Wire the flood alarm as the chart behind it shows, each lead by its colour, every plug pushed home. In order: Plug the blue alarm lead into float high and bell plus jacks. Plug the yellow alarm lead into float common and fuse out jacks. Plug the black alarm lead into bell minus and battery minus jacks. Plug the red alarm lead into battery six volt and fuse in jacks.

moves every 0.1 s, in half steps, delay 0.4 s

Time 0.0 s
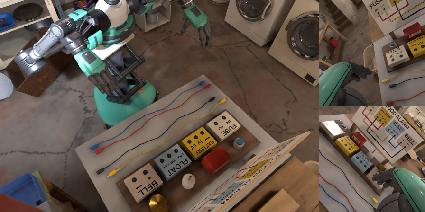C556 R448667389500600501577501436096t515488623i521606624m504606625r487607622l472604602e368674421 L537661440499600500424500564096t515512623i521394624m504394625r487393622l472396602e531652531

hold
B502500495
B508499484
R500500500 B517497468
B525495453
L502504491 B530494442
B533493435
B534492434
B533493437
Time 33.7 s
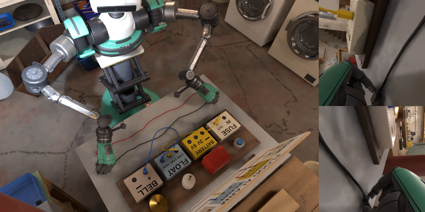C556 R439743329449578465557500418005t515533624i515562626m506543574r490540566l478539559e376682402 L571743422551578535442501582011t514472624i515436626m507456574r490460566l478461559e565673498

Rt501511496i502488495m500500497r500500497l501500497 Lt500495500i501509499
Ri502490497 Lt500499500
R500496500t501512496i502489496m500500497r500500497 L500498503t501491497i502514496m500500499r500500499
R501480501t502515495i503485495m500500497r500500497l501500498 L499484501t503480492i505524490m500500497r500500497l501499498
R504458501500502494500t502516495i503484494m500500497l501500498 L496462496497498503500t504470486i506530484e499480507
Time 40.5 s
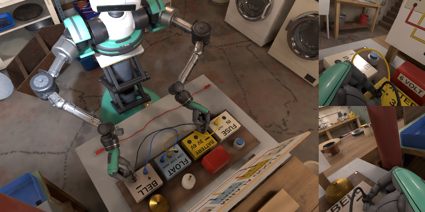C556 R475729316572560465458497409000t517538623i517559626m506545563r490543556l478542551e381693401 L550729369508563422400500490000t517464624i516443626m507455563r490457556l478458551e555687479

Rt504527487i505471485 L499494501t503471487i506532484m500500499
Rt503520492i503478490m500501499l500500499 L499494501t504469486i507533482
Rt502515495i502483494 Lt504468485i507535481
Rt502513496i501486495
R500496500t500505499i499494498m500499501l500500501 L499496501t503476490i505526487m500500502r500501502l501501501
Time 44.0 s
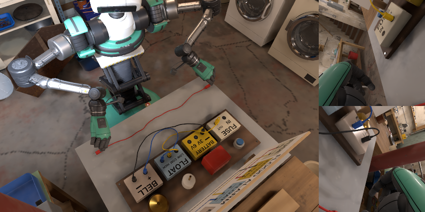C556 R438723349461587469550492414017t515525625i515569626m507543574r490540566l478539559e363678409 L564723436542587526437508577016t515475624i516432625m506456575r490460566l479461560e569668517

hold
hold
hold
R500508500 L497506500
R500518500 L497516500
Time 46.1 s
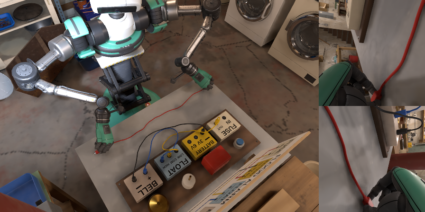C556 R435743352450579465558500418001t515535624i516558625m507543573r490540564l479539558e364683408 L567743443551579535443500582003t515467624i516442626m506456574r490460566l479461559e570675516

Lm500500497r500500497
Rm500500497r500501498l500501499 Lm500500497r500500497l500500498
hold
Lm500500497r500499498l500499498
R501490501t502511497i502489497m500501499r500501499 L500492500t503478491i504523490m500500497
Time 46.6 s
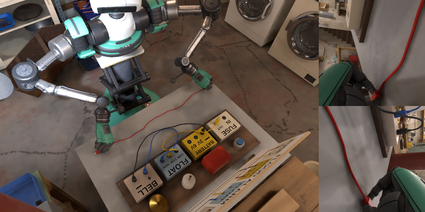C556 R435743352450579465558500418001t515535624i516559625m507544568r490540560l479540554e364683408 L567743443551579535443500582001t515465624i516442626m506456570r490460561l480461555e570675516

R506476503t502516495i503485495l500500499 L499478499t504469486i506531484l500499499
R520456508500504494500i503484494m500501498r500501498l500501498 L498456493494498503500t505468485i506532483m500499498r499499499l500499499
R542438517501508484500 L498436485485492508500t504471487i504529485m500499498e499478516
R569428525504514471500r500501498 L499428475472484513500t504479492i503521491m500499498r499499499l500499499e496478516
R595432532504520460500t502516495 L500432465463478517500t503486495i502515494r500499499
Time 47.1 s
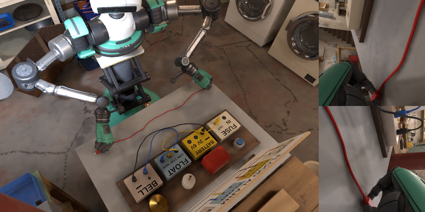C556 R435743352450579465558500418001t515535624i516559626m507544565r490541559l478541553e364683408 L567743443551579535443500582001t515465624i516443626m506456565r491460558l479460552e570675516

R609444535506524454500 L501444457457476520500l500499499
R616454533506524452500e572486474 L504454455456476519500t503485495r500498499
R618462531505524450500t503519493i502481492m500500499e574484478 L504464455456476519500
R616468530503524452500t503523491i503478490 L503470452454476520500
R612474526505524450500t504526489i504475488 L506474452454476520500
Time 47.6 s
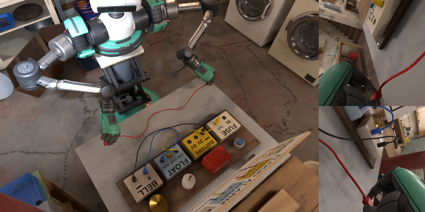C556 R449728357462588470549491413001t515536624i517558626m507545563r490543556l478542551e371678405 L566728438541588525435509575002t515465624i516443626m506455562r490458556l478459551e569671519

R607482522505524450500t504529487i505472487 L506480452456476519500
R604486516505524450500t505532485i506470485e568512491 L508486453456476519500
R600488512505524450500t505533484i506468483e569512495 L509488451456476519500
R595490508505524450500e564516499 L513492453454476520500
R591494504505524450500e561522501 L513494453454476520500
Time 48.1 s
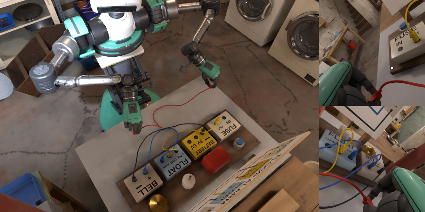C556 R480719365497598478522480405000t515536624i516558625m507545563r490543556l478542551e390676399 L566719424521598494417521552002t515466624i516443625m506455562r490457556l478458550e570671519

R584500500505524450500e557528503 L516500455456476519500t503482494i503516494
R576504494505526450500e553532505 L518502454456476519500t503484495i503515495
R572508487505526450500e548534506 L521506454454476520500
R567510480505524450500 L522510452454476520500i502516494
R557514476504524455500 L525514455458478519500t503483494i502518492
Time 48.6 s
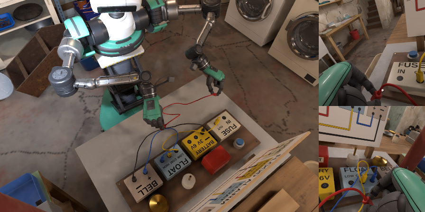C556 R507716367534591479491481402000t515537624i516558626m507545562r490543556l478542551e407680398 L569717410509591460405520524002t515466624i516443625m506455562r490457556l478458550e570674517

R547518472502522459500 L525518458463480517500
R538520470503514470500 L524520462474486511500t503480492i503520491
R527522470501506484500 L521522468487492505500t504476491i504523490
R516518477 L515516478496498502500t504478492i504521491
L505508491t503485495i503515495
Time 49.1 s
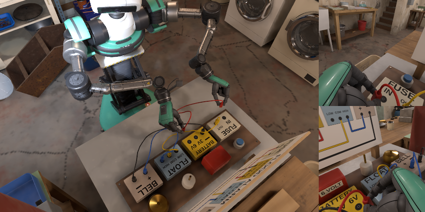C556 R527718363564571471464494407000t515537624i516558626m507545562r490543556l478542551e420689400 L574718397506570429400506498002t515465624i516443626m506455562r490457556l478458550e570680512

Rt505525489i505474488r499501499l500500499 Li503515494
Rt504517494i503482493m500501499
Rt503515495i502484494
R500500500i503484494
Rm500500501
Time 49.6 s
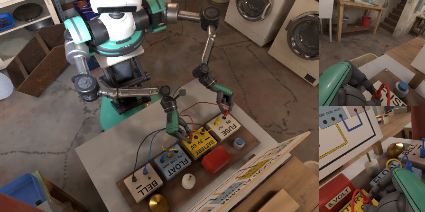C556 R534722356572562467458500409000t515537624i516558626m507545562r490543556l478542551e426694402 L579722389507562422400500491002t516465624i516443626m506455562r490457556l478458550e569683507

L500498500
R499500501499500501500 L500500500501500501500
R499502504499500504500 L501504499
R499504504499500504500e504492501 L501506499503500503500
R499504501497500503500 L500508500
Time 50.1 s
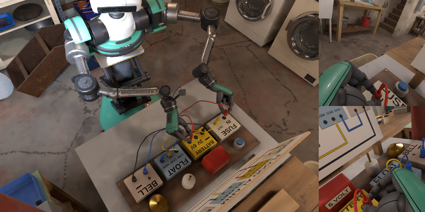C556 R534722357571562467458500409001t516536625i516558626m507546562r489543555l478542550e426694402 L579722389507562422400500491002t516465624i517442626m506455562r490457556l478458550e569683507

R500506500 L500506500
R499510501 L499510501
R500510500 L500510500
R499510499 L499510501
L499506501
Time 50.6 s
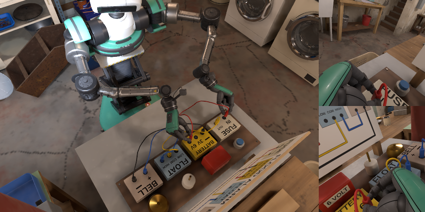C556 R533723357570563466458498409001t516536625i517558626m507546563r489543555l478542550e426693402 L579723389506563423400498491002t516465624i517442626m506455562r490457556l478458550e569683506

R499504501
Rl501500501
Rt502518494i502482493 Lt502482493i502519492
Rt503521492i503479491 Lt503479491i503522490
Rt503524490i504476489 Lt503475490i505525489
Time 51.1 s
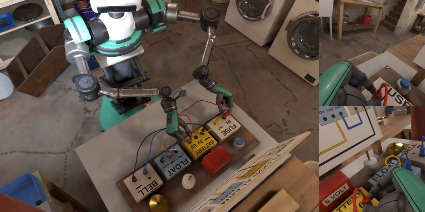C556 R533725357570563466458497409001t516536625i517558626m507546563r489543555l478542550e426694402 L579726389506563423400498491002t516465624i517442626m506455562r490457556l478458550e569684506

Rt504528487i505473486 L500502497t504471487i506529486
R501506499t504531485i505470484 L500506497t503474489i504526487
R501510499t504533484i506468483 L497510497t504472487i506528485
R500514500t504532484 L497514497t504469485i507531483
R503516500 L498516496t504468485i506531483
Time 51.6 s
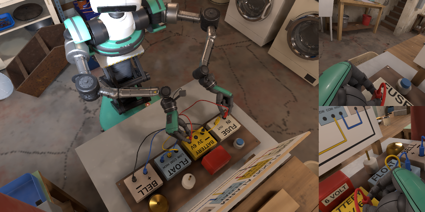C556 R533725357570563466458497409001t516536624i517558626m507546563r489543555l478542551e426694402 L579726389506563423400499491001t517465624i517443625m506455562r490457556l478458550e569684506

R504516498t503533484 L498516496
R506520500 L498520496e498498493
R506524500 L497524494
R506530500 L497528492
R507532498 L498532493
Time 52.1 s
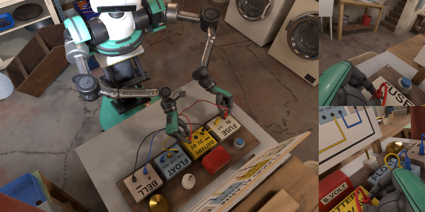C556 R533726357570563466458497409000t516537624i516558625m507546563r489543555l478542551e426695402 L579727389507563422400499491000t517464624i516443625m506455562r490457556l478458550e569685505

R506530500 L498528493
L498528493
Lt502469485i506532483
hold
R508528500504500504500
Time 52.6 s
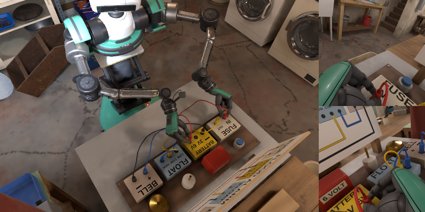C556 R533728357570562465458497409000t517537624i517558626m507546563r489543555l478542551e427697403 L579729389507562422400499490000t517464624i516443625m506455562r490457556l478458550e568685505

hold
hold
R506516500 L500516494
R503506500 L500504497
R503500500e497490497 L500498497
R500496500e497488497 L501494499
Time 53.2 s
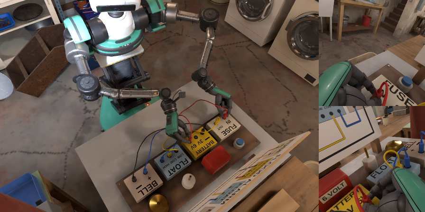C556 R533728357570562464457497410000t517537624i517558626m507546563r489543555l478542551e427697403 L579729389507562422400499490000t518464624i517443625m506455562r490457556l478458550e568685505

R500496500 L500494500
R500496500
Rt503530486i506469485 Lt503475489i505525488
Rt502522491i504477490m500500499l500500499 Lt502480493i503520492
Rt501514496i502485495 Lt502484494i503517493
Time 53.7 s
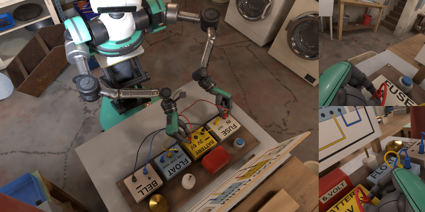C556 R533728357570563466458497409000t516537624i516558626m507546563r489543555l478542551e427695402 L579728389506563423400499491000t516464624i516443625m506455562r490457556l478458550e569684505

R499500501t501505499i501495499l500501500 L500498500t501494498i501506498
Rt501500500i501500500m500500501l500500501 L500500500t501500500i501500500
R500502500t500499499i500501499m500500501 Lt500501500i500499500
Rt500498499i500501499 Lt501501500i500498500
Rt500498499i499501499 Lt501501499i500498499
R499498501t500494500i499505500m500499502r500499501l501500501 L499500501t500504499i499495499m500500502r500501501l500501501
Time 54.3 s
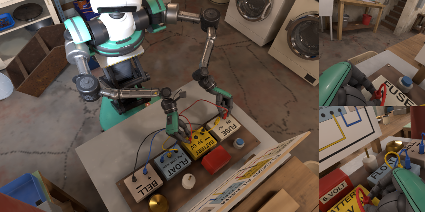C556 R533727357569563466458498409002t515536625i516560626m507546562r489543555l478542550e427695402 L579728389506563423400498491003t515466624i516442626m506455562r490457556l478458550e569684505

R489488506m500497504r501497503l501498503 L498490511t500505500i499495500m500503504r500501502l501503503
R478476512i500503500m500499504r500499504l501498506 L496476526m500501505r500502506l500501504
R461458522m499499507r500498507l501499503 L491458543t500502501m500501508r500501504l501502504
R449444532l501498503 L487446559i500499500r500501507l500501505
R440434542m499501504r500500504l501499503e444470484 L481438572t500499500m500500505r500501505
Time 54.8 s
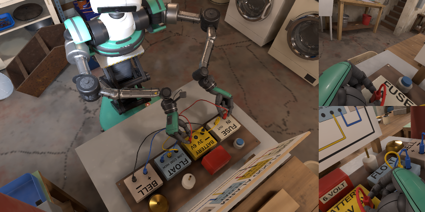C556 R533727357569563466458498409008t515531624i515564625m507545564r490543556l478542551e427695402 L579728389506563423400498491008t515469624i516438625m506455563r490457556l478459551e569684505

R437434548t500497500i500503500m500500502r500500502l501499503e444468487 L475434578t500502500i500498500r500501504l500500503
R439438550t500491500i500508500m500500502r500500502e447470490 L472438575t500507500i500492500m500500502l501500502
R446446548500500500500t500488500i499511500m500500502r500500502l500500502e454476494 L472448566t500512500i500488500m500500502r500500501
R459458539m500500502l500500501 L477462549
R474470525i500505500r500500501 L483472533
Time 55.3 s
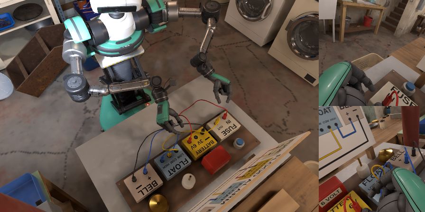C556 R522715365570563466458498409011t515529624i515566625m506544571r490541564l479539558e416691399 L576715403506563423400499491012t515472624i515434625m506457572r490460565l478461558e571681517

R488486513 L492488517
hold
hold
hold
hold
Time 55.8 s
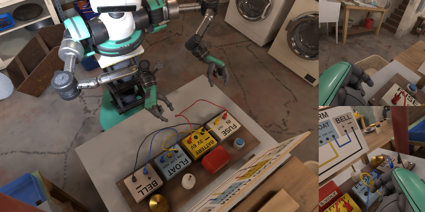C556 R511703375570563466457498410029t515517624i515577626m506543574r490540566l479539560e407685398 L570704416506563423400499491030t515484624i515422625m506457574r490460566l479461559e571679530

hold
hold
hold
hold
hold
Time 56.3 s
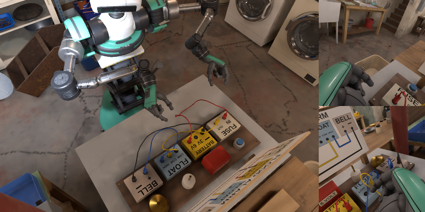C556 R511703375569563466457498410029t515516624i515578626m506543574r490540566l479539560e406685398 L570704417506563423400499491030t515484624i515422625m506457574r490460566l479461559e571679531

hold
hold
hold
hold
hold
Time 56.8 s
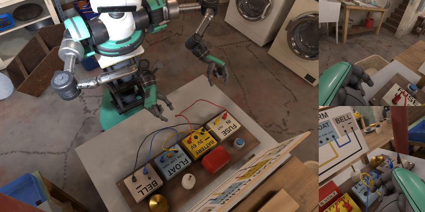C556 R511703375569563466457498410029t515516624i515578626m506543574r490540566l479539560e406685398 L570704417506563423400499491030t515484624i515422625m506457574r490460566l479461559e571679531

done
